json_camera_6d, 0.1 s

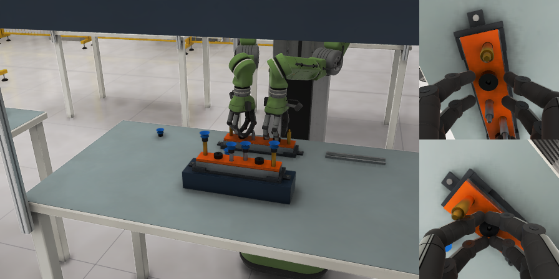R 121 -26 1626, 3 91 42, 90 -20 38, 0, tips 18 -11 146, 18 2 144, -18 6 146, -18 -7 144. L 238 -18 1585, 1 90 43, -53 37 -76, 35, tips 19 26 146, 18 -25 147, -18 -26 146, -18 26 147. Base. Camera 726, -3 -91 -42
{"right": {"position": [0.121, -0.026, 1.626], "rotation": [-0.426, -0.368, 0.826, 0.904, -0.202, 0.377], "gripper": 0.000, "thumb": [0.018, -0.011, 0.146], "index": [0.018, 0.002, 0.144], "middle": [-0.018, 0.006, 0.146], "ring": [-0.018, -0.007, 0.144]}, "left": {"position": [0.238, -0.018, 1.585], "rotation": [0.847, 0.225, -0.482, -0.532, 0.368, -0.763], "gripper": 0.035, "thumb": [0.019, 0.026, 0.146], "index": [0.018, -0.025, 0.147], "middle": [-0.018, -0.026, 0.146], "ring": [-0.018, 0.026, 0.147]}, "base": [0.000, 0.000, 0.000]}

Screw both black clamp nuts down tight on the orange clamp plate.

{"right": {"position": [0.121, -0.023, 1.627], "rotation": [-0.426, -0.369, 0.826, 0.904, -0.202, 0.376], "gripper": 0.000, "thumb": [0.018, -0.009, 0.145], "index": [0.018, 0.003, 0.145], "middle": [-0.018, 0.004, 0.145], "ring": [-0.018, -0.006, 0.144]}, "left": {"position": [0.228, -0.017, 1.591], "rotation": [0.873, 0.252, -0.418, -0.486, 0.382, -0.786], "gripper": 0.034, "thumb": [0.019, 0.025, 0.147], "index": [0.018, -0.025, 0.147], "middle": [-0.018, -0.025, 0.146], "ring": [-0.018, 0.025, 0.146]}, "base": [0.000, 0.000, 0.000]}
